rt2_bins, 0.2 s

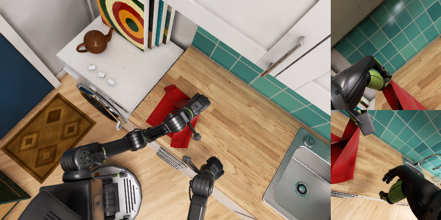R 560 132 1120, 0 -1 -100, 87 50 0, 31, tips 15 24 124, 23 70 126, 6 70 125, -10 40 66, -22 39 60. L 606 412 1138, 46 32 -83, -70 -45 -56, 0, tips 15 -37 123, 23 -43 123, 6 -43 123, -10 -43 56, -22 -42 51. Camera 279 129 2083, 14 28 -95, 98 -14 10

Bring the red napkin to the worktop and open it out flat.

0 128 128 128 128 128 128 171 128 128 128 128 128 128 128 128 128 128 128 128 128 128 128 128 128 128 128 128 128 255 128 128 128 128 128 128 128 128 128 128 128 128 128 128 128
